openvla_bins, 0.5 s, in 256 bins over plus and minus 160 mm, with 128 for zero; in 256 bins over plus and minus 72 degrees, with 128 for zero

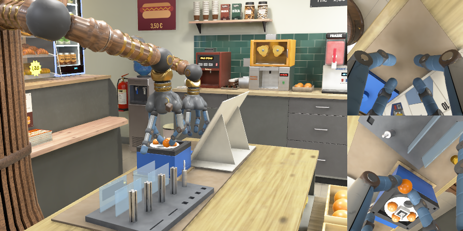R -25 87 1343, 6 97 25, -82 -10 56, 23, tips 0 -21 178, 127 0 172, 0 21 178, -116 0 177. L 94 75 1840, 0 98 18, 41 -16 90, 54, tips 0 36 179, 37 0 179, 0 -37 179, -36 0 179. Base. Camera 493, -1 -98 -18

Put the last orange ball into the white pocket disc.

110 122 194 131 126 125 10 128 128 128 128 128 128 128 128 128 128 128 128 128 128 129 128 128 128 70 128 128 128 128 128 128 128 128 128 128 128 128 128 128 128
